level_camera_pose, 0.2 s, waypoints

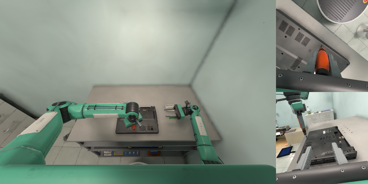R 227 640 391, -99 12 -1, -1 0 100, 50. L -31 638 277, 0 100 0, -89 0 -46, 26. Base. Head 0 46. Camera 759, 0 72 69, 100 0 0
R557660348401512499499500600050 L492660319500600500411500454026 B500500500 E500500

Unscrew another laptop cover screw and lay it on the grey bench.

L492660319500600500458500409000 E503500
